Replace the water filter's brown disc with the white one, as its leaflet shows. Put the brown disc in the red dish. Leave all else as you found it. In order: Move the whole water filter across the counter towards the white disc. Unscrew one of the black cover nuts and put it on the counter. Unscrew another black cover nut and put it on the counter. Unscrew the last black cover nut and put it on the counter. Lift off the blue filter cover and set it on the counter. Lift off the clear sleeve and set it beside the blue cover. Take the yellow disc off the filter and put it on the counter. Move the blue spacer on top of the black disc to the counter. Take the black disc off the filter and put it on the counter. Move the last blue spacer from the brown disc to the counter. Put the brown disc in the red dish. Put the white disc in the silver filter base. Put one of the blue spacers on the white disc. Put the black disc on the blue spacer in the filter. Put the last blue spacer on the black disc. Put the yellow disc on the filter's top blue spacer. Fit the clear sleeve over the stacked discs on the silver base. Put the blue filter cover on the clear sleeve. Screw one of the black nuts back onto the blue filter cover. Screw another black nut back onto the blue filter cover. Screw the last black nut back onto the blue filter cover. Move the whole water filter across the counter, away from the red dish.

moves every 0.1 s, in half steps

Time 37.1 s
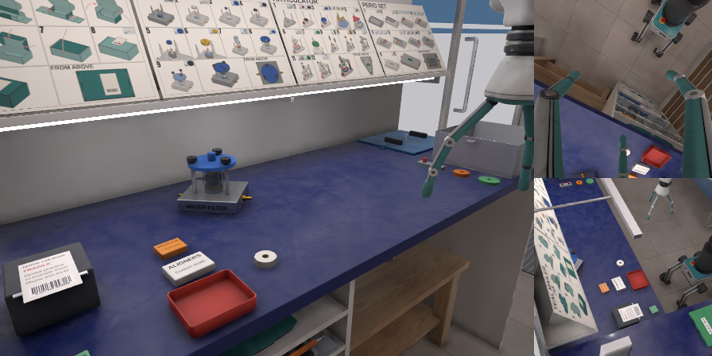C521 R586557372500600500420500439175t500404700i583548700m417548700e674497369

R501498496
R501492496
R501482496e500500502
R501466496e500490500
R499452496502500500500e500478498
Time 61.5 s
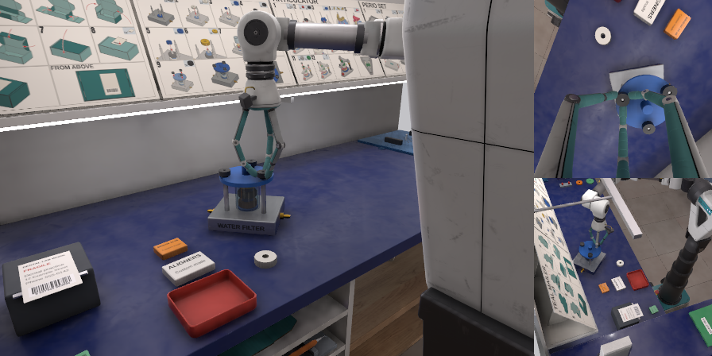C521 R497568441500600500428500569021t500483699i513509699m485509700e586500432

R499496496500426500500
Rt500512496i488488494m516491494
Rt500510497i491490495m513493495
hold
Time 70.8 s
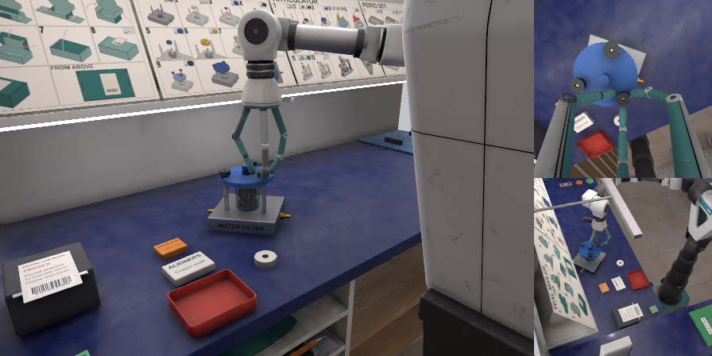C521 R497568441500600500587500451034t500476700i520512699m479511700e586504431

R499498496500648500500
R499498496500646500500
R501498496500648500500
R500498498500648500500
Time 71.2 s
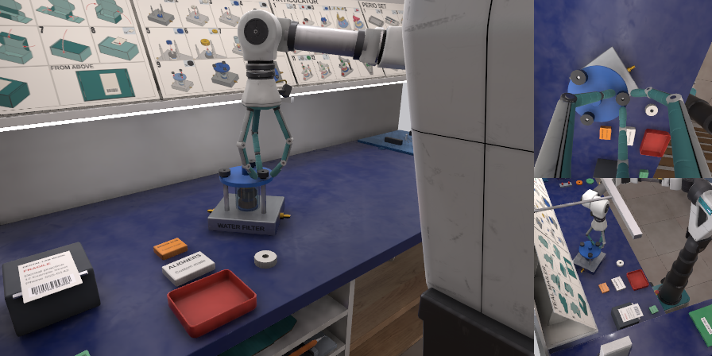C521 R497568441500600500518500402034t500476700i520512699m479511700e585505431

R500498498500648500500
R498498498500646500500
R499496496500648500500
R499498496500648500500e500510498
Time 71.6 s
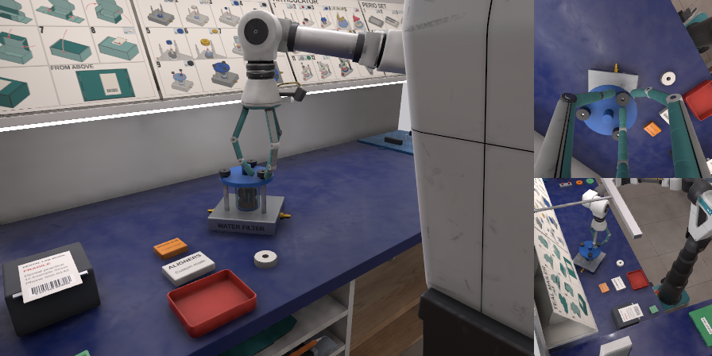C521 R497568441500600500436500423034t500476700i520512699m479511700e585508431

R499496496500640500500
R500496498500598500500
hold
R501498496500516500500
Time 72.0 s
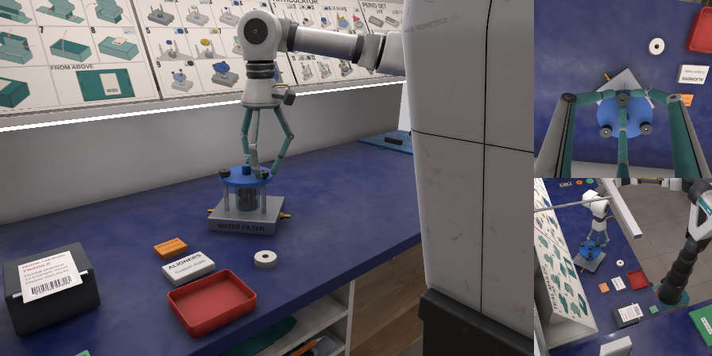C521 R497568441500600500403500478034t500476700i520512699m479511700e585509431

hold
R499498496
Rt500503500i498499500m503499500
R498498498500496500500t500505500i496498500m505498500
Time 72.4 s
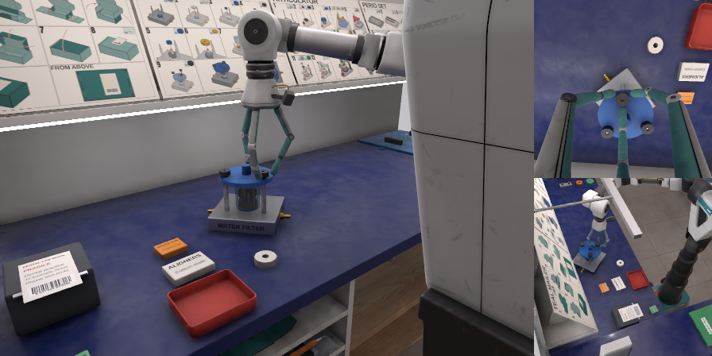C521 R497568441500600500402500479033t500477700i520512699m480511700e585509430

R500498498500494500500t500505500
R501498496500490500500t500505500i496498500m504497500
R501498496500490500500t500501500i496498500m504497500
R499498496500488500500i496497500m500499500
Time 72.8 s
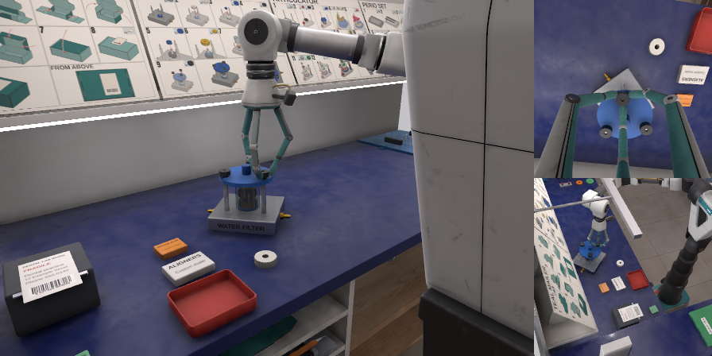C521 R497568441500600500403500475024t500481700i516510700m484509700e585509430

R498498498500480500500t500505498i496497498m505497498
R498498498500440498500t500511496i491494496m512494495
R500496498500396500500t500515496i487491495m517492494
R499496496500364500500t500511497i490492496m513494496
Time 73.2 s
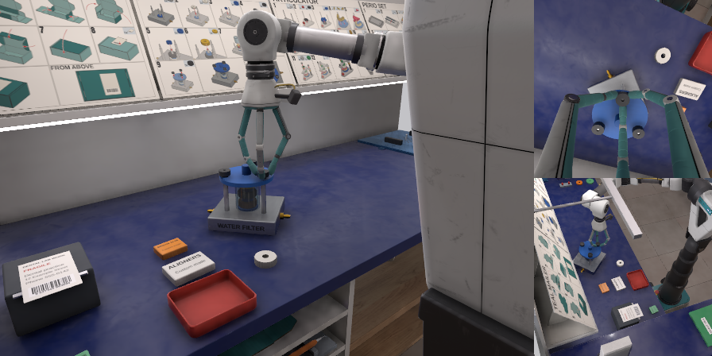C521 R497568441500600500415500447022t500482699i515509699m485509699e585508431

R499496496500354500500m512493496
R499496496502352500500t500511496i488492495m513492495
R499496496500350500500t500513496i486491495m515491494
R499496496500350500500t500514496i484490494m516490494
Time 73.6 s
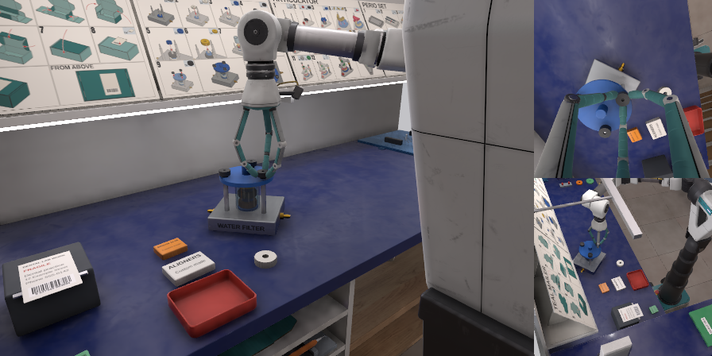C521 R497568441500600500475500403022t500483699i515509699m486509699e585506431

R499496496500350500500t500515495m517490493
R499496496500350500500
R499496496500350500500i484489494
R499496496500350500500
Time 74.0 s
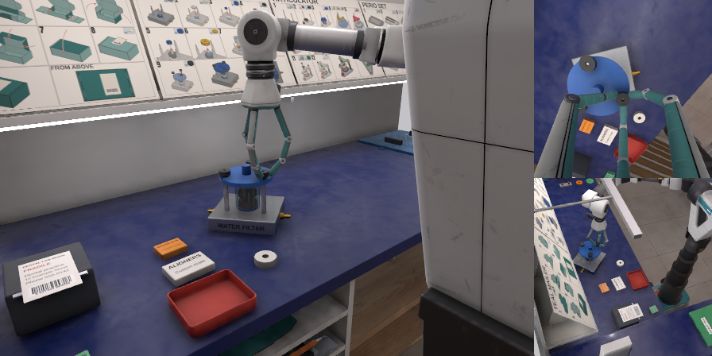C521 R497568441500600500569500427021t500483699i515509699m486509699e585504431

R499496496500350500500
R499496496500350500500
R499496496500350500500t500514496i483489493m515488494
R499496496500350500500
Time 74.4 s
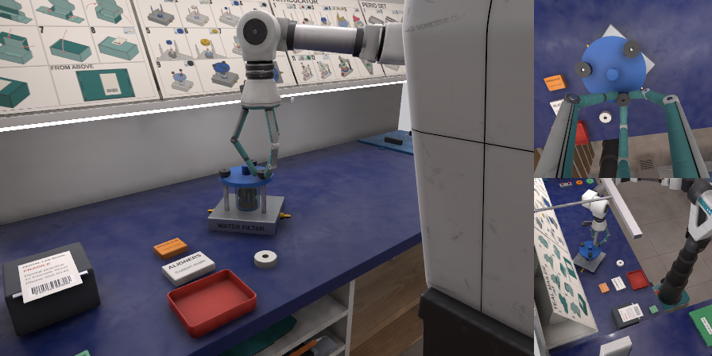C521 R497568441501600500600499508021t500483699i515510699m486509699e585502432

R499496496500350502500
R499496496500350502500
R499496496500350500500
R499496496500350500500
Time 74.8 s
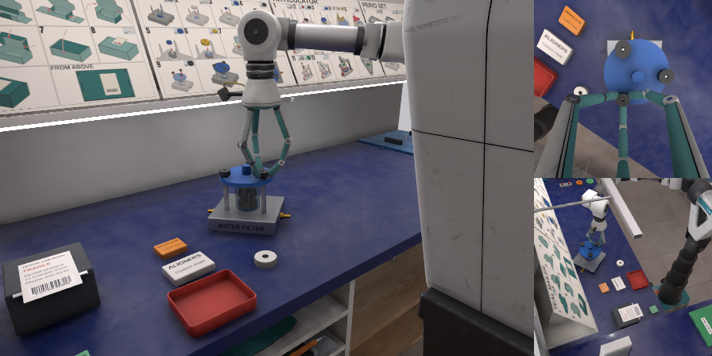C521 R497568441500600500556500583021t500484699i514510699m485509699e586501432

R499496496500350500500t500513496i485488493m517489493
R499496496500352500500
R501496496500352500500
R499496496500350500500
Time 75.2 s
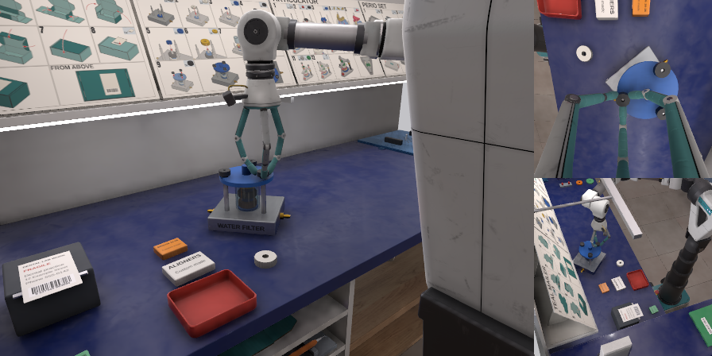C521 R497568441500600500471500596021t500484699i514509699m485509700e586500432

R499496496500358500500
R499496496500400500500
R501496496500448500500
Ri486489494m519490493
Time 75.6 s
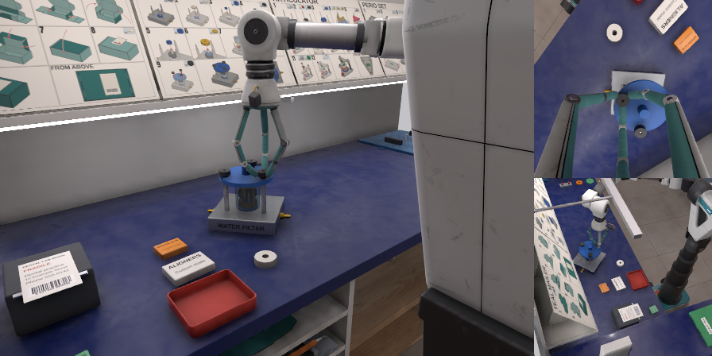C521 R497568441500600500419500558021t500483699i514509699m484508700e586499432

hold
hold
R499496496500502500500t500510497i489492496m514492495
R499496496500508500500t500503499i496497499m505497499
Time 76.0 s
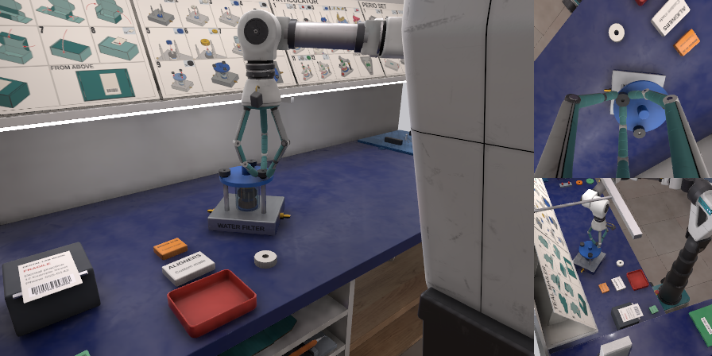C521 R497568441500600500418500557021t500483699i514509699m485509700e586499432

R499496496500522500500t500499500i501500500m499500500
R499496496500540500500t500499500i501501500m499501500e502496500
R499498496500578500500t500498500i501501500m498501500
R500498498500612500500t500498500i502501500
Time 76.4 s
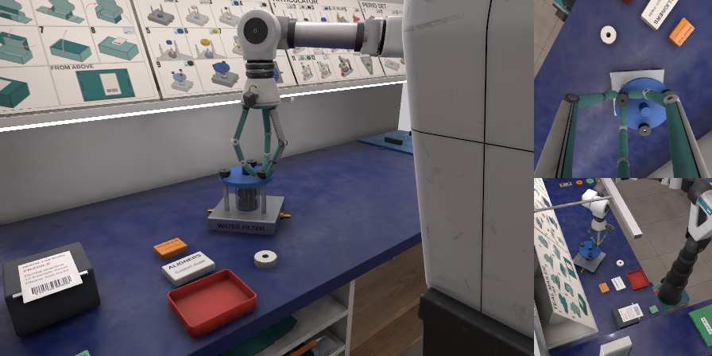C521 R497568441500600500433500574026t500481699i516510699m483511700e586499432

R500498498500636500500t500496500i504502500m496501500
R500498498500644500500m496501499
R501498496500648500500t500497500m498501499
R501498496500648500500i501500500
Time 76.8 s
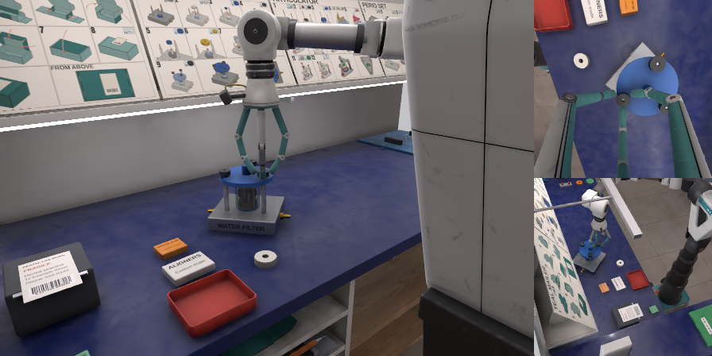C521 R497568441500600500509500600034t500477699i519512699m479512699e586500432

R500498498500648500500i501500500
R500498498500648500500
R498498498500648500500
R499496496500648498500
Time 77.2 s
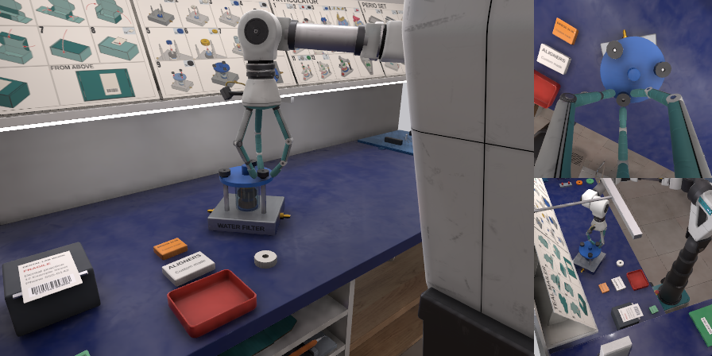C521 R497568441500600499583501556035t500476699i520512699m479512699e586502432

R499496496500648498500
R501496496500648498500
R500498498502648500500
R500498498502648500500e506506499
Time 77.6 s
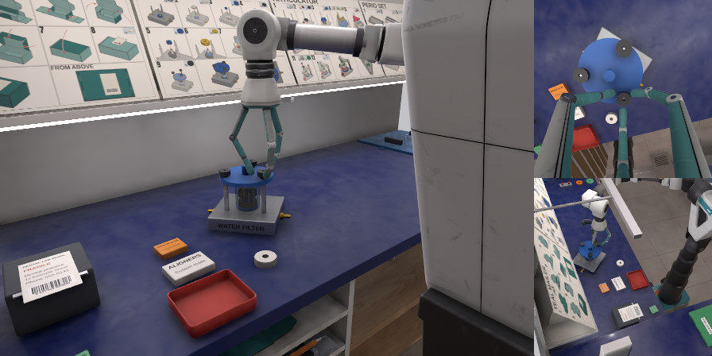C521 R497568441500600499596500472035t500476699i520512699m479512699e585503432

R500498498502648500500
R499496496500648500500
R499498496500648500500
R499498496500648500500
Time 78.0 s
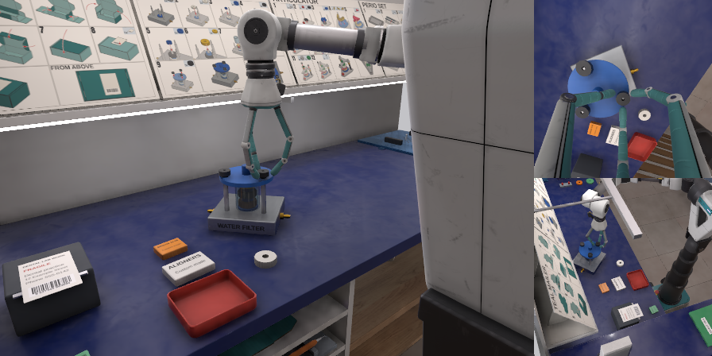C521 R497568441500600500539500408035t500476699i520512699m479512699e585505431

R500498498500648500500
R500498498500648500500
R501498496500648500500
R499498496500648500500
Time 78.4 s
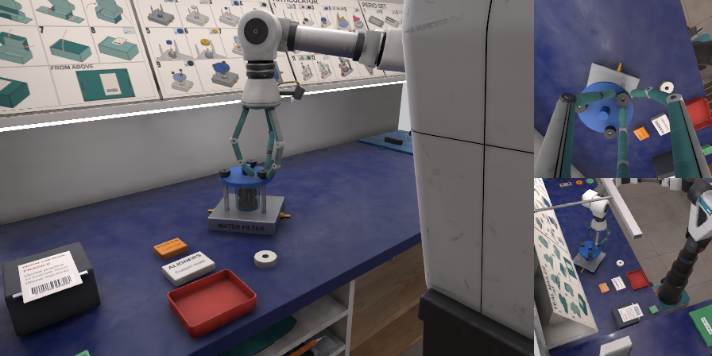C521 R497568441500600500453500412035t500476699i520512699m479512699e585507431

R499496496500646500500
R498498498500638500500e502506498
R498496498500598500500
R501498496500552500500
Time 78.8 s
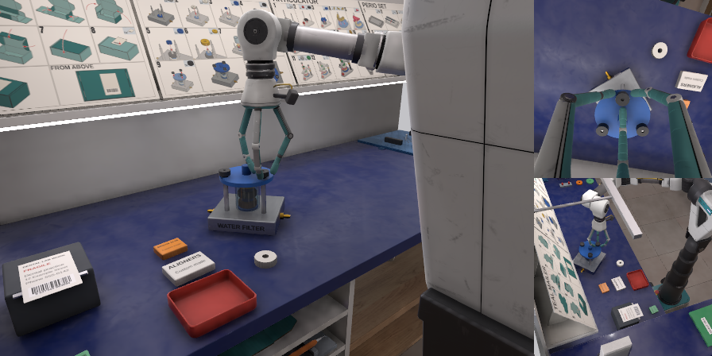C521 R497568441500600500404500472035t500476699i520512699m479512699e585508431

hold
hold
hold
R498498498500496500500t500503500i498499500m502499500
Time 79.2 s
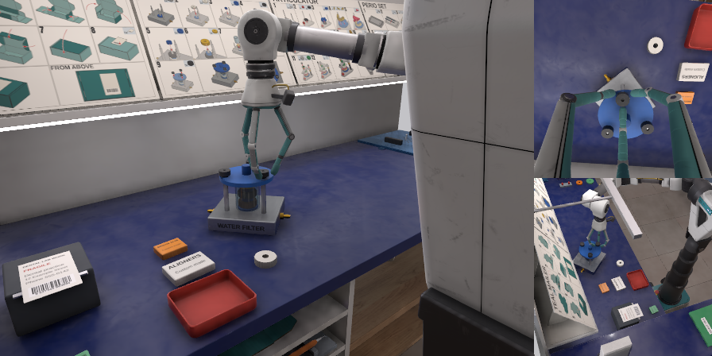C521 R497568441500600500402500479035t500476699i520512699m479512699e585508431

R498498498500494500500t500505500i496498500m504498500
R498498498500492500500
R499496496500490500500t500505500i496498500m504498500
R499496496500488500500t500501500i497498500m504498500
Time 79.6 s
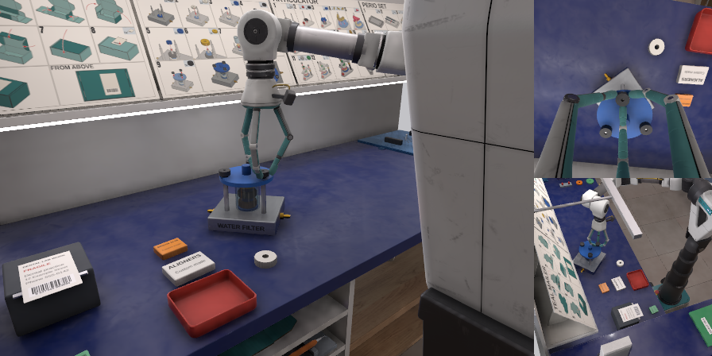C521 R497568441500600500403500475026t500481700i516510699m483510699e585508431

R499496496500478500500t500499500i497498500
R498498498500440500500i501500500m499500500
R500498498500398500500t500507498i495497498m506497498
R500498498502366500500t500513496i488493495m512494495
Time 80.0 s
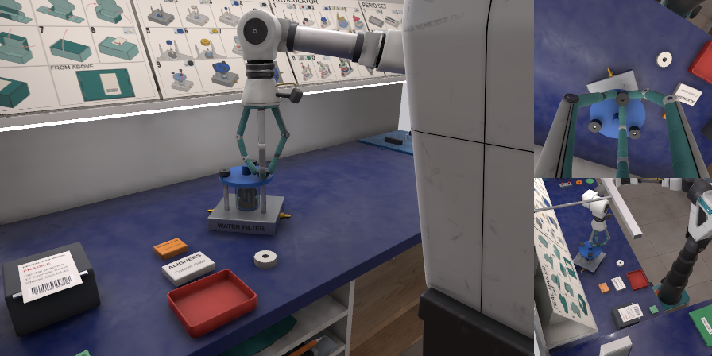C521 R497568441500600500421500439023t500481699i515510699m484508699e585507431

R501496496502354500500t500516495i484490494m517491494
R499496496500350500500i484488494m518492494
R499496496500350500500
R499496496500350500500m518493494
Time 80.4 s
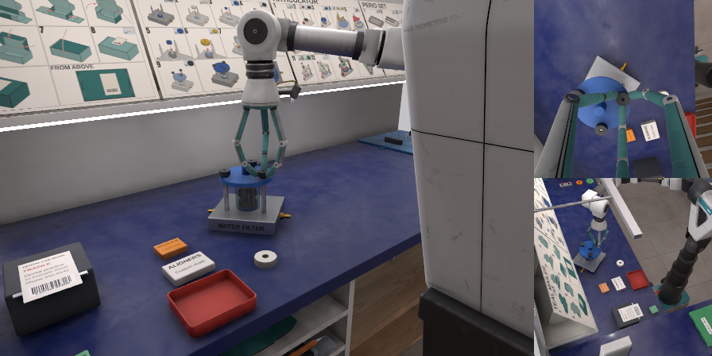C521 R497568441500600499497499400021t500483699i515509699m485507699e585505431

R501496496502350500500i483488493m517494494
R501496496502350500500
R501496496500350500500
R499496496500350500500t500513496i484488493
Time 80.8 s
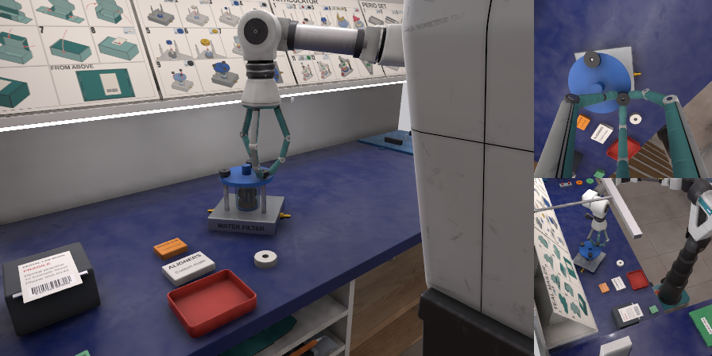C521 R497568441500600500576500435021t500483699i515509699m485508699e586504431

R498496498500350500500
R498496498500350500500
R498496498500350500500
R498496498500350500500
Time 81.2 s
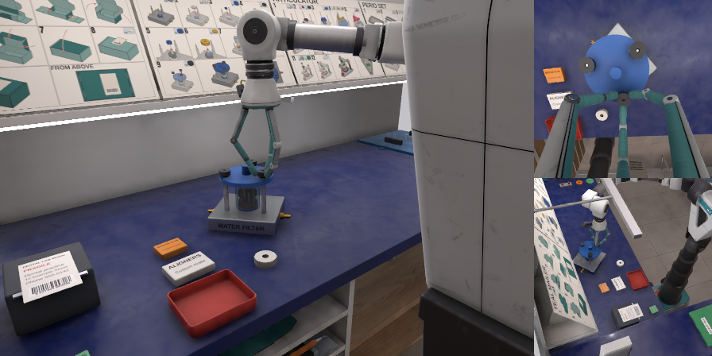C521 R497568441500600500598500519021t500484699i515509699m485509699e585502432

R498496498500350500500
R498496498500352502500t500511497m518493494
R498496498500352502500
R498496498500350502500
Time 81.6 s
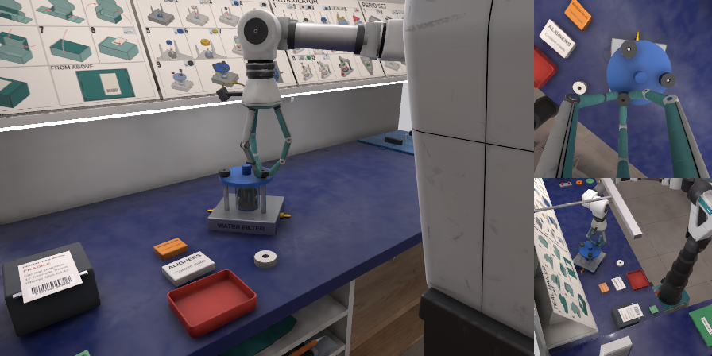C521 R498568441500600500547500588021t500483699i515509699m485509699e586501432

R499496496500350500500
R497496495500350500500t500512496i483487493m519494493
R497496495500350500500
R497496495500350500500
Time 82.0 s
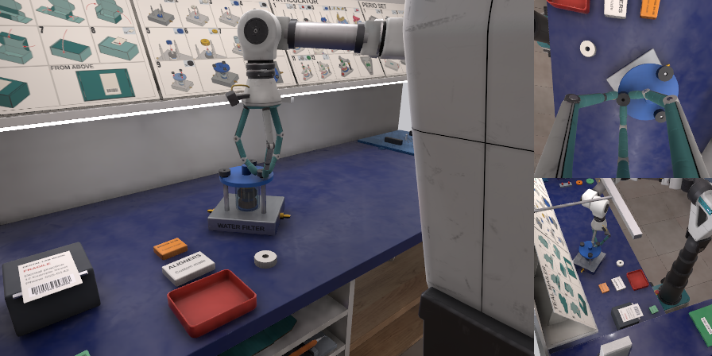C521 R498568441500600500461500592021t500483699i515509699m485509699e586500432

R497496495500358500500
R497496495500400500500
R497496495500446500500
hold
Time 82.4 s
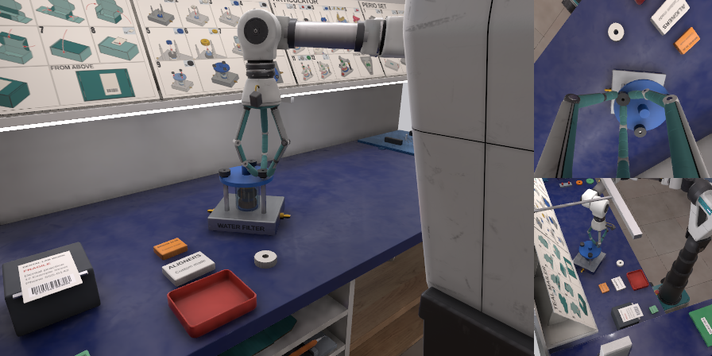C521 R498568441500600500418500558021t500483699i515509699m486509699e586499432

hold
hold
R497496493500504500500t500509497i487490495m514496495
R497496493500510500500t500503499i496497498m505498498
R497496493500524500500t500499500i501500500m499500500
